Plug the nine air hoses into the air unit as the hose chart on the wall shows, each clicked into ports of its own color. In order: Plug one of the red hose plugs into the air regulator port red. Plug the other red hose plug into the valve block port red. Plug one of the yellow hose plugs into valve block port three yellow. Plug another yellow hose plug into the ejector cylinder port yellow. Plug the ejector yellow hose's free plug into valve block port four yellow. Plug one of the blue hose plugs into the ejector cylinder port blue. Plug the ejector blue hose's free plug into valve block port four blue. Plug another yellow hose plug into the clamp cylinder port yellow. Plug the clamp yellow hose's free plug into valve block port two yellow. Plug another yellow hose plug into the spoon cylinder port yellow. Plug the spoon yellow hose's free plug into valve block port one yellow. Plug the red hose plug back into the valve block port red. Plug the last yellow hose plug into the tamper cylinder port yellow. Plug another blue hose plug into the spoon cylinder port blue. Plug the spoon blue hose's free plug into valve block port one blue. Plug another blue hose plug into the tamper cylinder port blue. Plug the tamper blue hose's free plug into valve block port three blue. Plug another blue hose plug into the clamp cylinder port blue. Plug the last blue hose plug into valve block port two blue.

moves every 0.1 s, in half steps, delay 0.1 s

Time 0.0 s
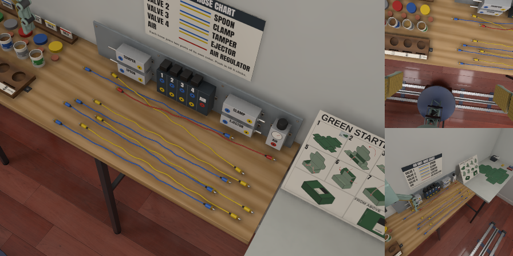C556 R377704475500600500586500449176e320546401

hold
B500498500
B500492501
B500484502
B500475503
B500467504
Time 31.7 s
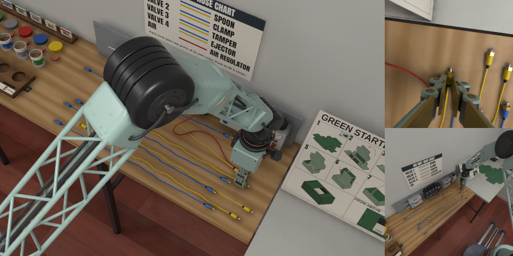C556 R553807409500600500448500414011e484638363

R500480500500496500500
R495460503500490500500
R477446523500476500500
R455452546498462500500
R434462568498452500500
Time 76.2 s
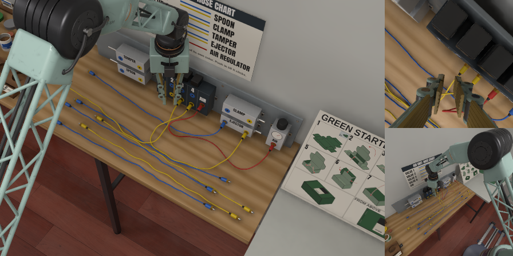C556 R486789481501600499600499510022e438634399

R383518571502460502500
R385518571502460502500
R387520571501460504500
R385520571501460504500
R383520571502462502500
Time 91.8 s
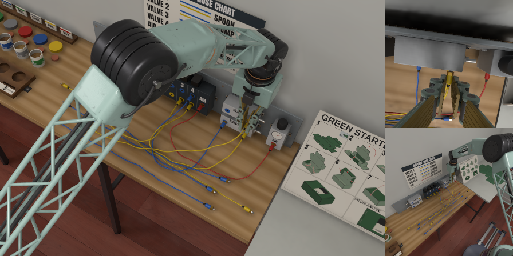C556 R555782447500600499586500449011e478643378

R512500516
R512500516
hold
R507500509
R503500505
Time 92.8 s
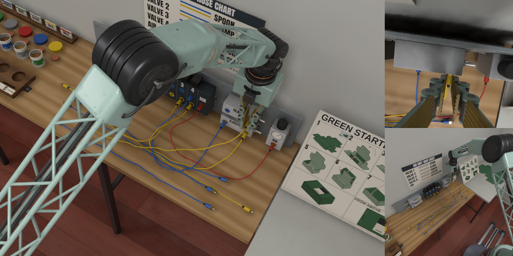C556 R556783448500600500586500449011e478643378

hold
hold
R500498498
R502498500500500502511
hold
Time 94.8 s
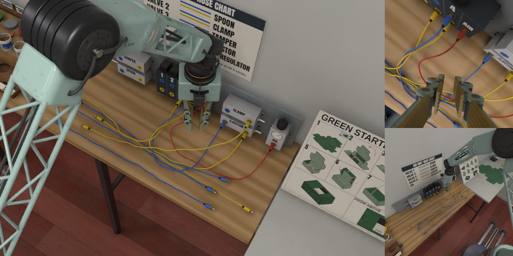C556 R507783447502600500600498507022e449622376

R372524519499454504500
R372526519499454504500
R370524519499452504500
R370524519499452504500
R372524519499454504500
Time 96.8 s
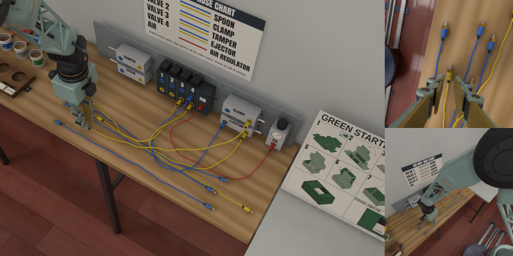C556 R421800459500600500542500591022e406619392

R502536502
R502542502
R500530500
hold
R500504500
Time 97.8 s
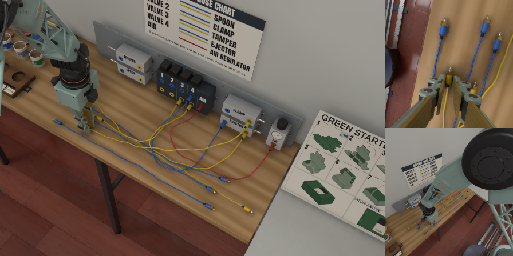C556 R421807460500600500542500591011e407623398

hold
hold
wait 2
R500480500500506500500
R506460501500514500500
R529450506500530500500
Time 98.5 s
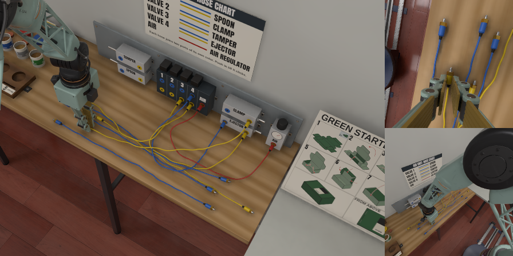C556 R421803460500600500546500589011e407621395

R556456516500544500500
R576464522498554502500
R586472522498556500500
R592480525500556498500
R590478522500556498500
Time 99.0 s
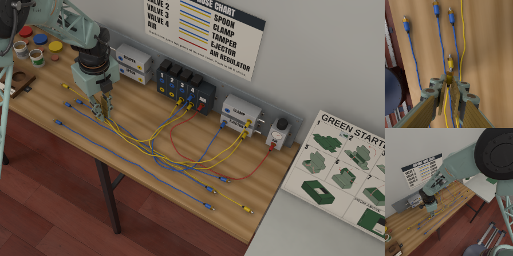C556 R440794465499600500581501558011e417621391

R590476522500556498500
R590476524501556496500
R590478524501556496500
R590478524501556496500
R590478524501556496500
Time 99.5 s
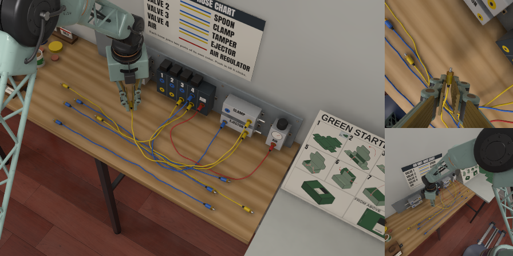C556 R464788471499600500600501510011e428624391

R588480524500556498500
R585496528500556498500
R579518529501554496500
R556546530501552496500
R534566529503544496500
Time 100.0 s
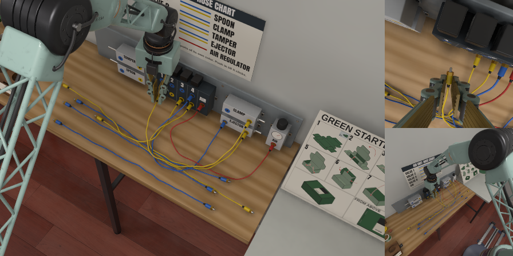C556 R484789478498600499592501460011e440633397

R520558529503526496500
R513534526503510496500
R506512515
R501506506
hold
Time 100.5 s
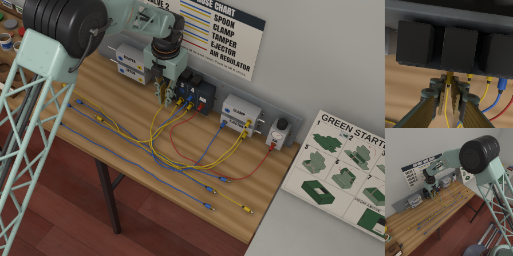C556 R488797483500600500586500449011e443640402

hold
R501500504
R505500511
R506500513
R507502511
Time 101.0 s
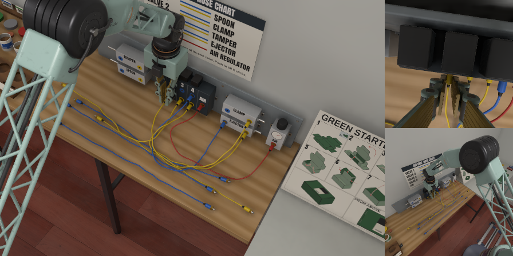C556 R488797485500600500586500449011e444641403

R507500509
R507500511
R508500515
R508500517
R510500517
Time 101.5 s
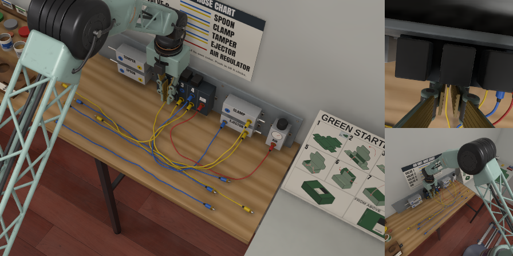C556 R490797486499600498586500449011e445643405

R509500519
hold
R505500511506500497500
R503500506
R500500502
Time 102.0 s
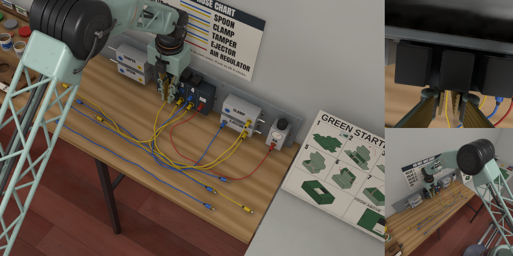C556 R490797487499600499586500449011e445643405

R498500500
hold
R498498500
hold
hold
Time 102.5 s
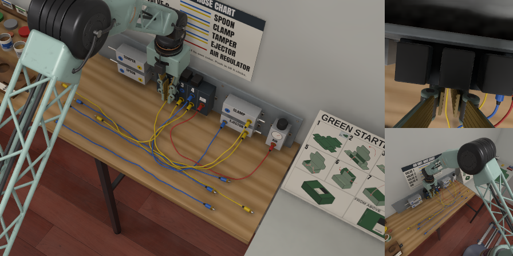C556 R490798487500600500586500449011e444643404

hold
R500498502500500500511
hold
hold
hold
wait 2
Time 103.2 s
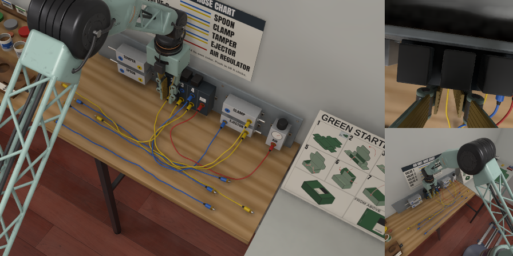C556 R490797488500600500586500449022e444643404

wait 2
R495482493
R490460485500496500500
R481438473500478500500
R472436466500460500500
R452456465500450500500
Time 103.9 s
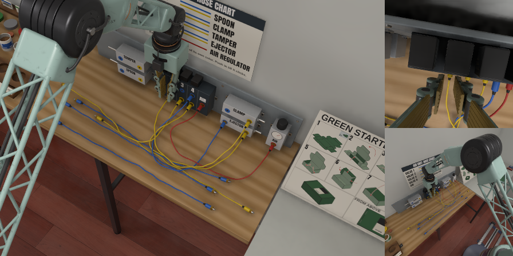C556 R487788484500600501591500458022e440634397

R434480469498446502500
R424508478496444501500
R420520481498444502500
R420526483498444502500
R420526483498444502500
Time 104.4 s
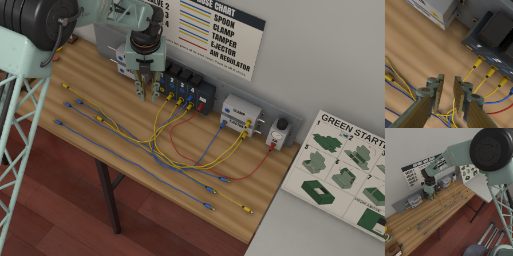C556 R469787477501600501600499507022e430626394

R421524485498444502500
R420526483498446502500
R422526483500446502500
R419528485500444502500
R422526483500446502500
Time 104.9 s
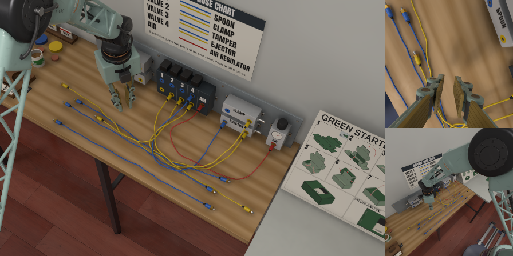C556 R448794472501600501583499555022e419624395

R424526484498448502500
R435520485500458502500
R451516491499472504500
R475506495499486504500
hold
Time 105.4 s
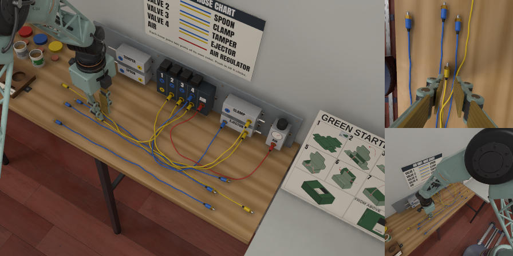C556 R431800469501600500557499582022e412623397

hold
hold
R500520500
R500538500
R502544502
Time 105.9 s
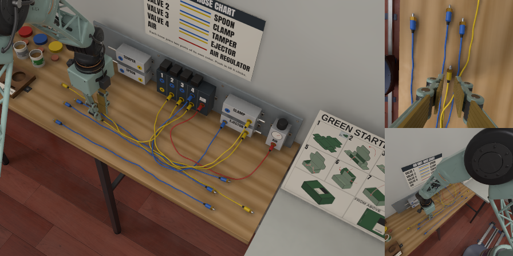C556 R431802469500600500556500583022e413625399

R502530500
R500514500
hold
R500504500500502500478
hold
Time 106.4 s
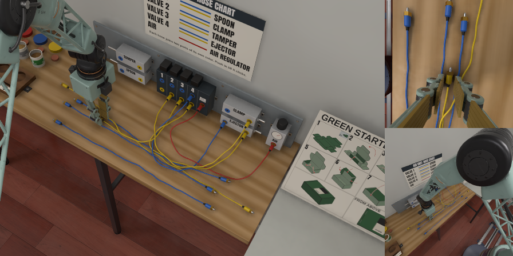C556 R431807469500600500556500583022e413628401

R500502500500500500500
hold
hold
hold
R500482500500508500500
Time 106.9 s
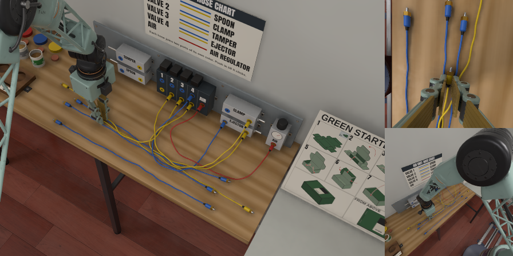C556 R431807469500600500557500582011e413628401

R502464502500518500500
R509458509500534500500
R519468521500548500500
R528482530498554500500
R533490537498556500500
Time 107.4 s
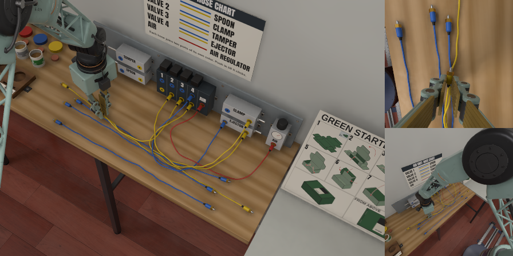C556 R434799472500600500578500563011e414625398

R535496541500556500500
R535496541502556500500
R535496539502556498500
R535500539502556498500
R535498539502556498500
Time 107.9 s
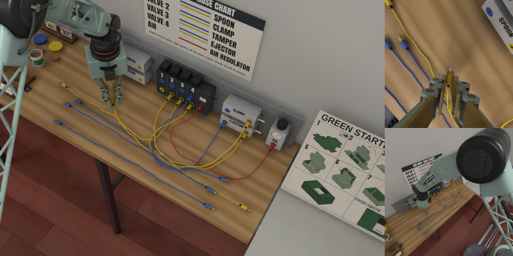C556 R443798482499600499599501516011e419631403

R535496539502554498500
R535498539502554498500
R535500541502556498500
R533502541502554498500
R533506543500548498500
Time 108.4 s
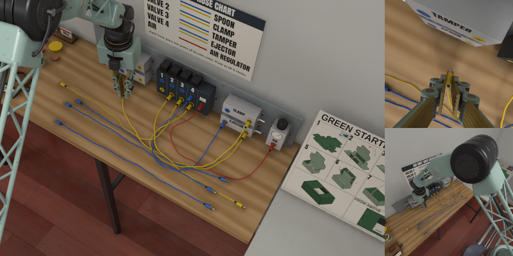C556 R452797493500600500594500465011e424638408

R529506540502530498500
R521506535
R511502520
hold
R500500500
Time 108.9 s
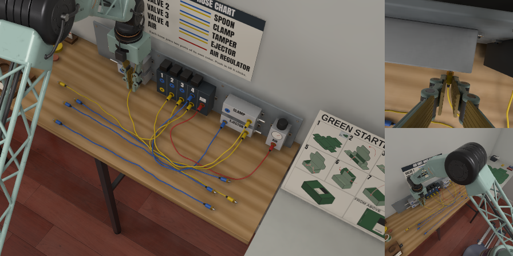C556 R458799501500600500586500449011e426643412

R498500500500500500500
hold
R500500500
hold
R503502505
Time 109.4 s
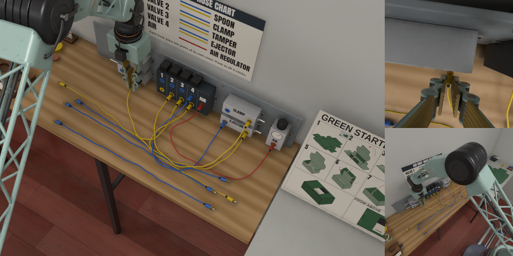C556 R458799501500600500586500449011e426643412

R505500507
R507500509
R507500509
R507500511
R507500511
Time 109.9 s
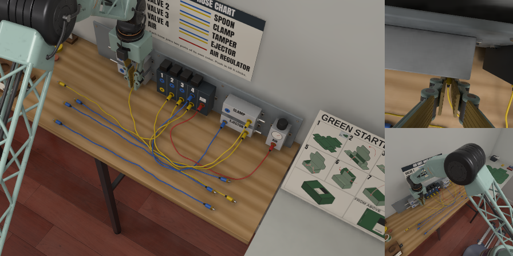C556 R459799503500600500586500449011e427645414

R508500513
R508500515
R510500517
R510500517
hold
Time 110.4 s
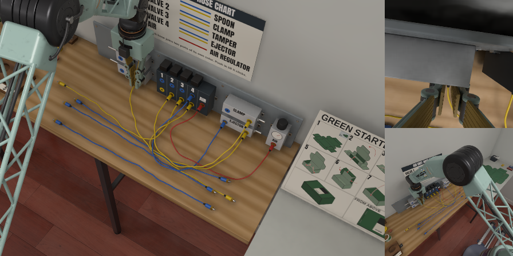C556 R460799505499600499586500449011e428647415

hold
R501500504
R500500500
R498500498
R499500496
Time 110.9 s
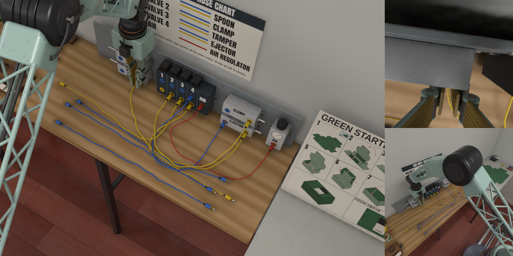C556 R460799505500600500586500449011e428645414

hold
hold
R500498498
R500500500500500500511
hold
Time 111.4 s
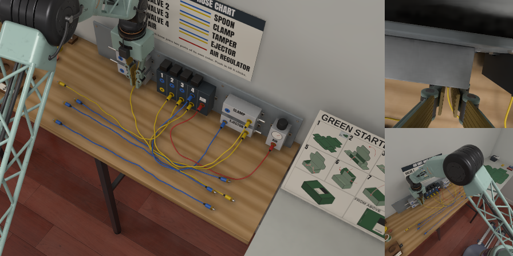C556 R460799505500600500586500449011e428645414

hold
hold
R500498500
hold
hold
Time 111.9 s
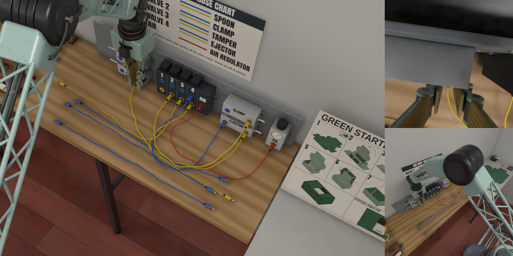C556 R460799505500600500586500449022e428645414

hold
R493484489
R489468474500504500500
R495458447500514500500
R513466423498526500500
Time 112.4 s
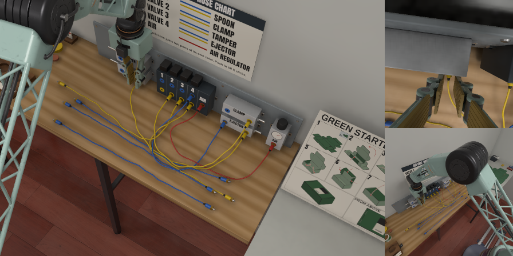C556 R459793499501600501584500445022e426639409

R543472407498536502500
R568474400498542502500
R583476398498544502500
R583476398498546502500
R584478398496546501500
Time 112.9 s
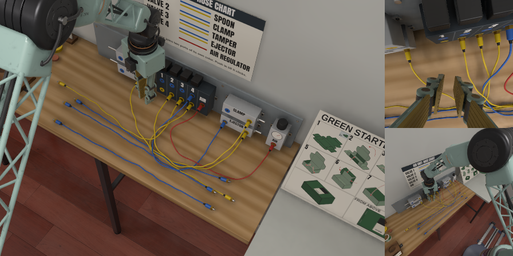C556 R475786474500600502558502419022e434626392

R584484398496544499500
R583498398496544499500
R584512398496544499500
R584526400496544499500
R583526398496546499500
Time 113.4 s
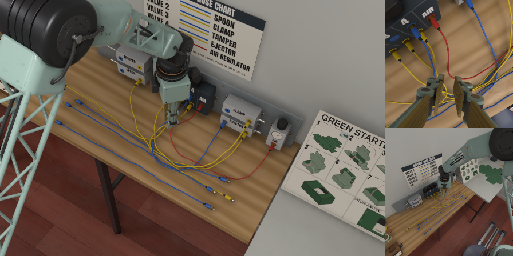C556 R497787447499600502521502402022e446621377

R583524398496546497500
R584526400496544497500
R584526400496544497500
R584526398496544499500
R583526398496546499500
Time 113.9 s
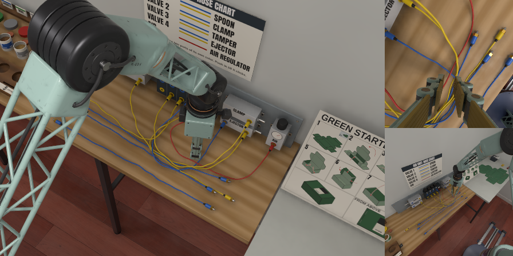C556 R519793421499600501480501402022e461622365

R582526400496544497500
R575522409496540497500
R567518420496534497500
R551516438496526497500
R536512456497516495500
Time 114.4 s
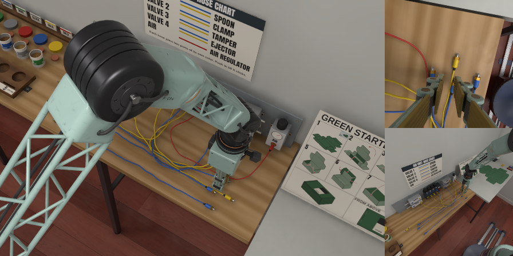C556 R536799399498600501449500414022e473625355

R519506478
R507502493
hold
hold
R502520500500502500500
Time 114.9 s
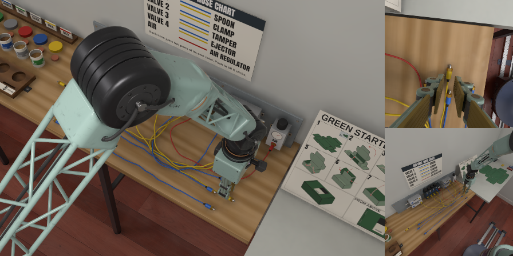C556 R539799396500600500446500416022e474625354

R504538501
R504544501
R500530500
R500516500
hold
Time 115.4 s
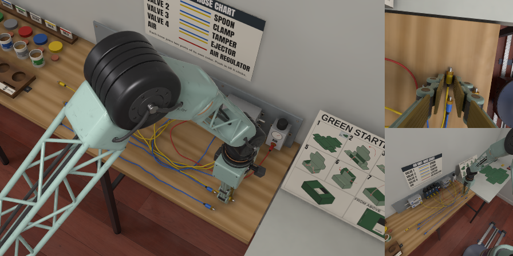C556 R539808396500600500446500416022e479630356

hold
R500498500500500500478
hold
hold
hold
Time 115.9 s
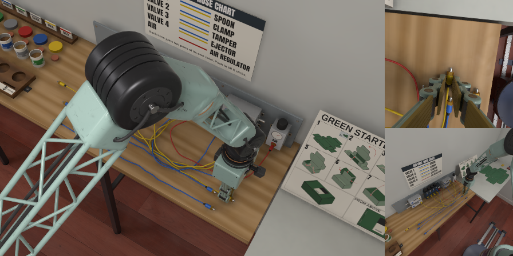C556 R539807396500600500446500416011e479630356

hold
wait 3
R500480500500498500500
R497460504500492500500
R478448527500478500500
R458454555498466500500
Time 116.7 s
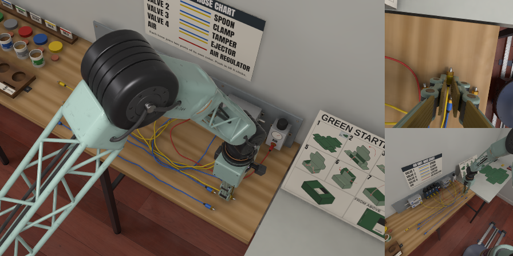C556 R539802397500600501449501414011e475626355

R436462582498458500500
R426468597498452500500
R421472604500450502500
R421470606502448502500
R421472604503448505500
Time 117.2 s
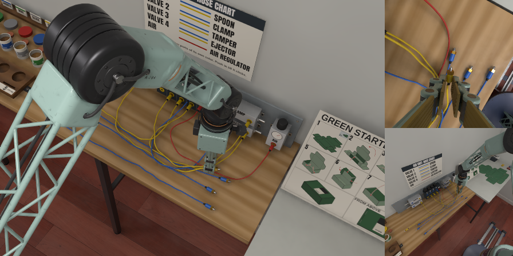C556 R521792420501600499489499401011e459622367

R419474604503450505500
R419474604503450505500
R421472604502450502500
R421472604502450502500
R419476606502450502500
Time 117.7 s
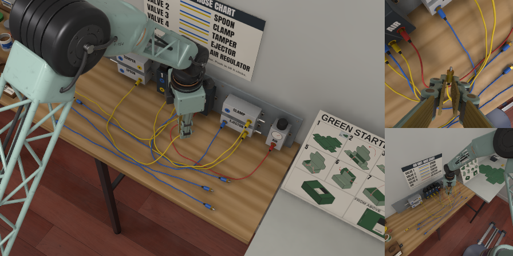C556 R500785447501600499535498406011e445622379

R421486606503450505500
R421500606503448505500
R424526601504448503500
R431550593504452503500
R459568579504458503500
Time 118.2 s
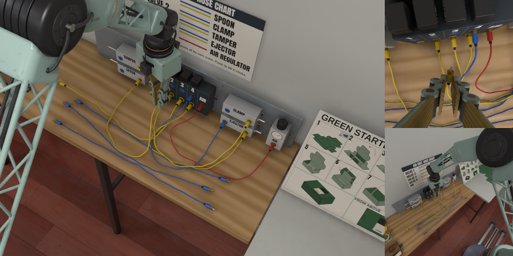C556 R479785474501600498574498432011e435630395

R487568565504466503500
R510550548506480503500
R517526535
R514508518
R507504507504500499500
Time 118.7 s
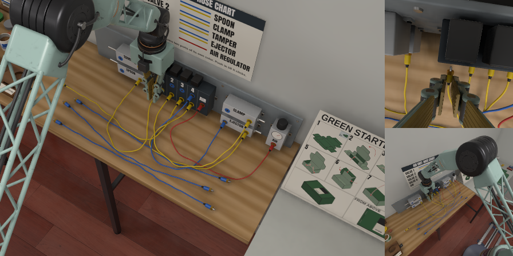C556 R478797488500600499586500449011e438640405

hold
hold
hold
hold
R504504503495500503500
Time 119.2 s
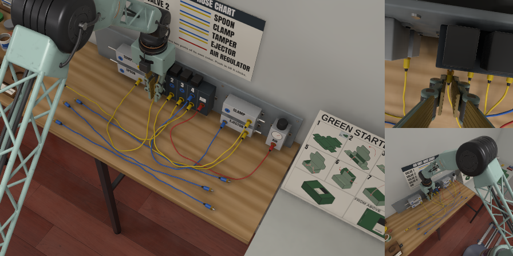C556 R478797488500600500586500449011e438640405

R507506507491500505500
R509508509491500505500
R507502509
R507500511
R507500511
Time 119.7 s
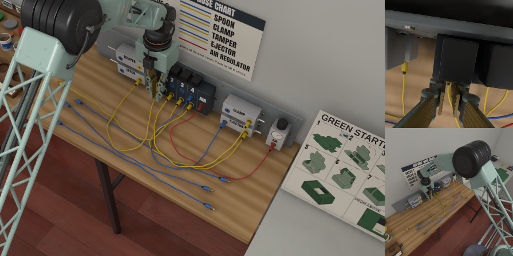C556 R480798490497600495586500449011e440645409

R508500513
R510500515
R512500518
R511500520
R512498518
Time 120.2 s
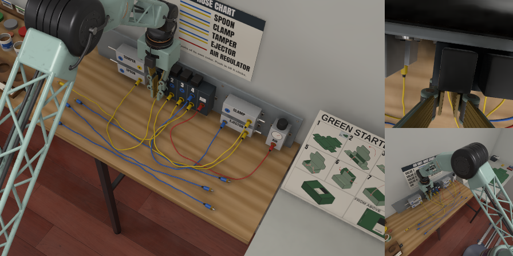C556 R480799491496600493586500449011e441648411

hold
R507494509
R503492505
R502492502
R502492502
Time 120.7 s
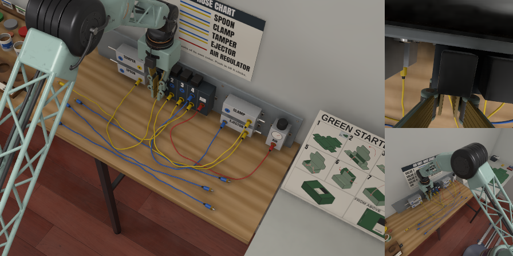C556 R480799492497600494586500449011e441646410

hold
hold
R495492491
R488492482
R488492484
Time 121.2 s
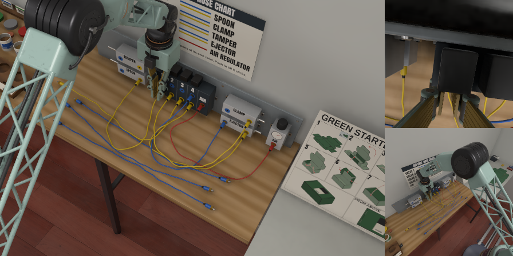C556 R480799490497600495586500449011e440644408

hold
hold
hold
R492500483
R489500464500502500500
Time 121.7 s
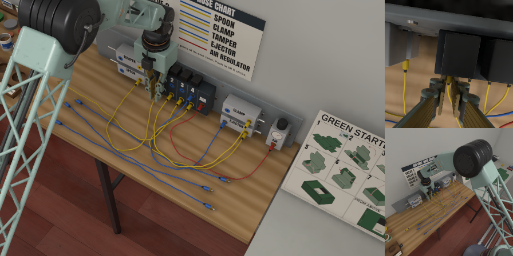C556 R478798489498600495586500449011e439642407

R500498439502512500500
R523498422502524500500
R549498408500538502500
R568498402500548502500
R576500399498552500500
